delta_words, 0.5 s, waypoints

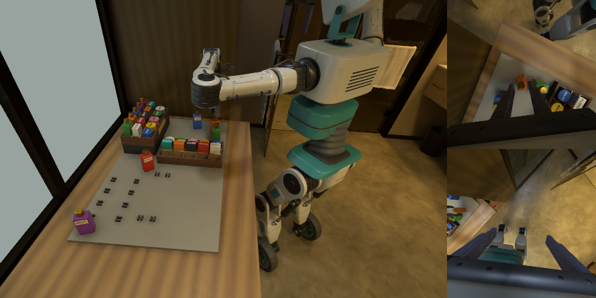R 351 222 1226, 0 100 0, 84 0 55, 128. L -5 535 967, 9 99 6, 50 0 -86, 36. Base. Camera 664, 4 61 79, 100 -6 0

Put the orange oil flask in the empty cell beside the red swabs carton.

R right 0 L left 1 down 25 tipaway 0 B500500500
